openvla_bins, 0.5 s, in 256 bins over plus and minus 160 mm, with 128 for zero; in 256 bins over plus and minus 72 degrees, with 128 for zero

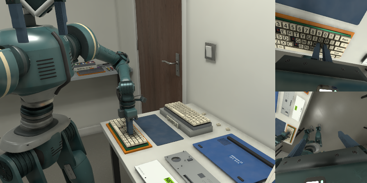R -201 -127 563, 6 95 32, -41 32 -86, 110. L -35 181 1197, 6 94 32, 36 28 -89, 11. Base. Camera 599, -6 -95 -32

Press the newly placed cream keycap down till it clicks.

128 128 128 128 128 128 255 128 131 129 128 128 128 15 128 128 128
